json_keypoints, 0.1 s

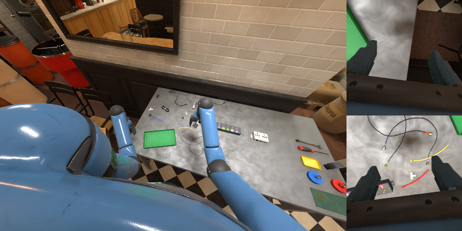R 539 29 183, 0 0 -100, 0 100 0, 94. L 363 496 101, 0 0 -100, 0 100 0, 94. Base. Camera 99 29 855, 55 23 -80, 38 -92 0
{"right": {"points": [538.8, 28.8, 303.4, 538.8, -28.3, 183.4, 538.8, 85.7, 183.4]}, "left": {"points": [363.4, 495.9, 221.1, 363.5, 552.9, 101.1, 363.4, 438.9, 101.1]}, "base": [0.0, 0.0, 0.000]}

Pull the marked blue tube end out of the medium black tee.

{"right": {"points": [538.5, 28.1, 303.6, 538.5, -28.9, 183.6, 538.5, 85.1, 183.6]}, "left": {"points": [363.3, 495.3, 221.4, 363.3, 552.4, 101.4, 363.2, 438.4, 101.4]}, "base": [30.9, 22.1, 0.001]}
